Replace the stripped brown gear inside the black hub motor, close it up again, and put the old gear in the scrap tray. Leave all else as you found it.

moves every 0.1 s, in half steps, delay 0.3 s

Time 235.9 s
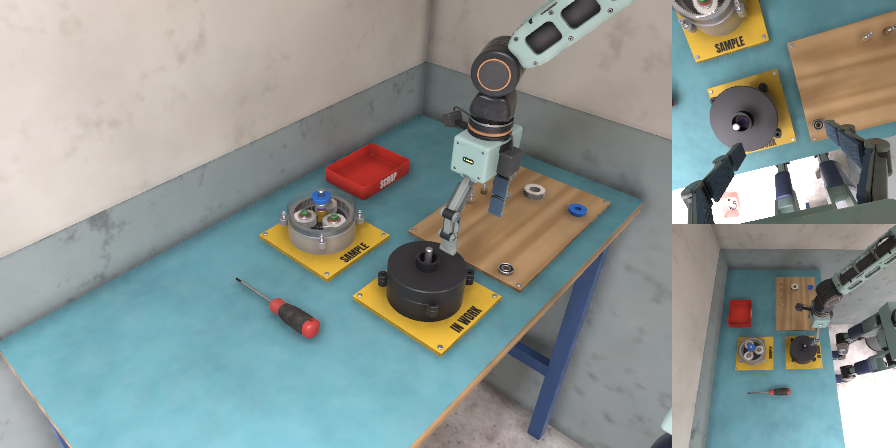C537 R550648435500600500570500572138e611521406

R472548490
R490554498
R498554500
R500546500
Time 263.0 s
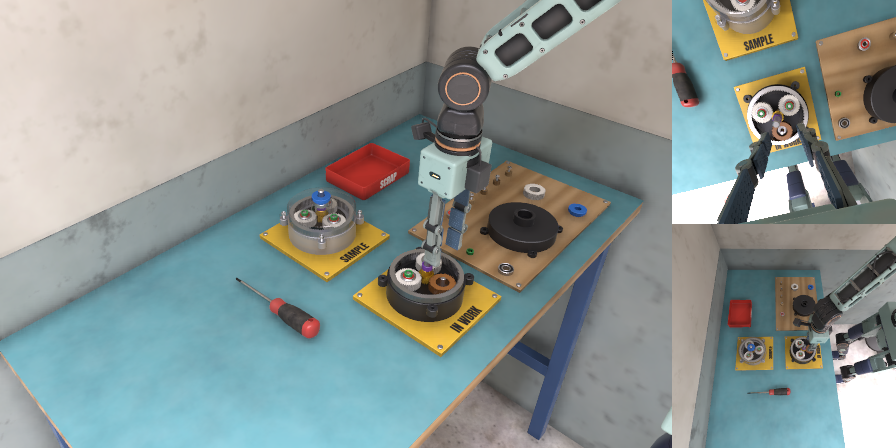C537 R542651426500600500570500572046e604523405

hold
hold
hold
hold
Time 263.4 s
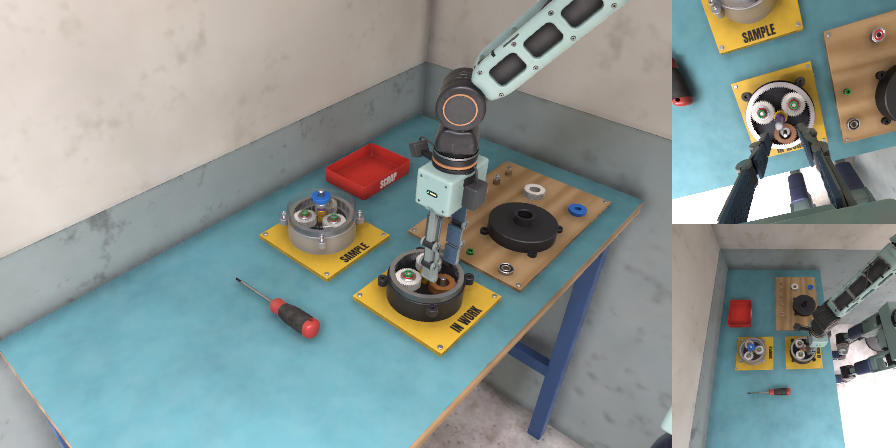C537 R542655426500600500570500572046e603524406

hold
R500502500
hold
R500506500
R500508500
R500512500
R500516500
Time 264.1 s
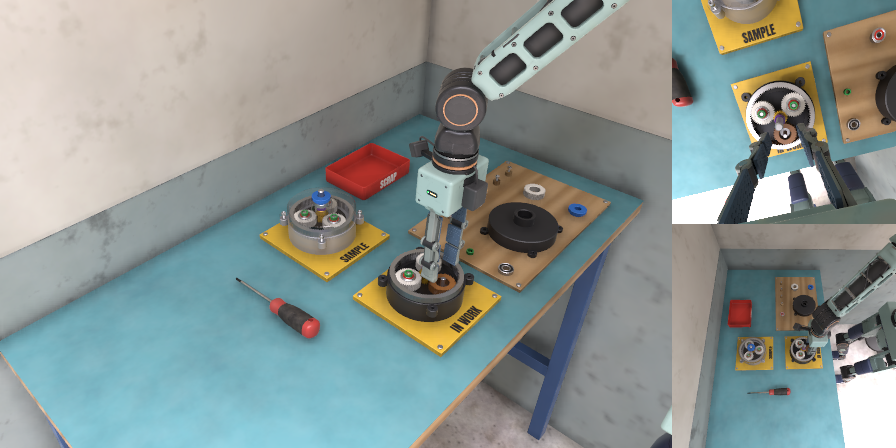C537 R542655426500600500570500572046e603524407

R500518500
R498518500
R500518498
R500518500
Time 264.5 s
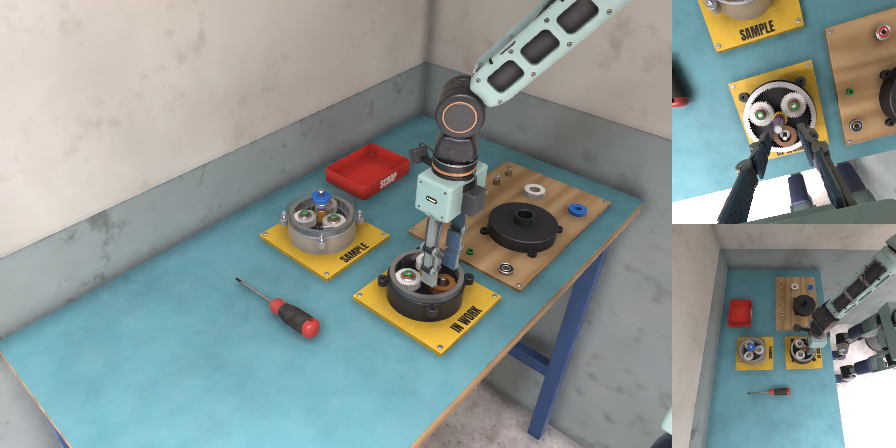C537 R542659426500600500570500572046e601526408

R500512500
R500506500
R500502500
hold
